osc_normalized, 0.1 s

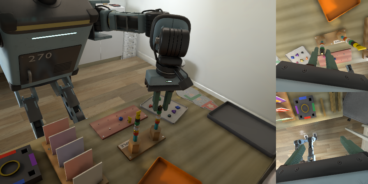R 341 -363 273, 0 0 -100, 0 -100 0, 110. L 636 126 146, 0 0 -100, -50 -87 0, 23. Base. Camera 921 -275 507, -58 60 -55, 67 74 9

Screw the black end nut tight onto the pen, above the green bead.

[0.000, 0.000, 0.000, 0.000, 0.000, 0.000, -1.00, 0.000, 0.000, 0.000, 0.000, -0.002, 0.302, 0.49, 0.000, 0.000, 0.000]
